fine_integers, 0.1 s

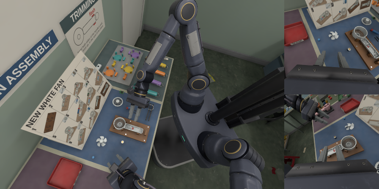R 445 -100 116, 40 67 -62, 65 -69 -32, 26. L 576 74 81, 30 -57 -77, -89 -46 0, 40. Base. Camera 537 106 773, -23 -44 -87, -96 27 12
44515,-10046,11611,-22910,-7196,-8637,2580,57626,7356,8117,22707,-13826,8286,4006,0,0,0

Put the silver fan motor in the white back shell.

46872,-7031,10124,-24213,-6941,-9172,2580,57634,7394,8122,22700,-13821,8284,4006,-4,-7,0
